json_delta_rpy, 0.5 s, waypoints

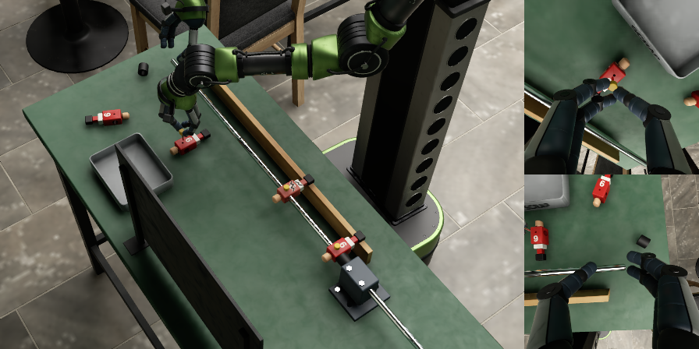R 454 -279 120, 50 3 -87, 6 -100 -1, 42, tips 0 -30 145, 12 29 147, -12 29 147. L 541 -83 77, -2 5 -100, 66 -75 -5, 0, tips 0 11 144, 12 -10 146, -12 1 143. Base. Camera 997 987 1530, -31 -48 -82, -85 53 1

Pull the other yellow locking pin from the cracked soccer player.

{"right": {"position": {"x": -0.1, "y": 0.7, "z": 0.1}, "thumb": {"thumb_x": 0.0, "thumb_y": -0.1, "thumb_z": 0.0}, "index": {"index_x": 0.0, "index_y": -0.8, "index_z": -0.1}, "middle": {"middle_x": 0.0, "middle_y": -0.2, "middle_z": 0.0}}, "left": {"position": {"x": 0.8, "y": 0.4, "z": -12.9}, "rotation": {"roll": -4.2, "pitch": -0.5, "yaw": 0.0}, "thumb": {"thumb_x": 0.0, "thumb_y": -5.9, "thumb_z": -2.2}, "index": {"index_x": 0.0, "index_y": 11.6, "index_z": -5.5}, "middle": {"middle_x": 0.0, "middle_y": -0.1, "middle_z": 0.0}}, "base": {"forward": 0.2, "left": 0.0, "turn_left": 0.0}}
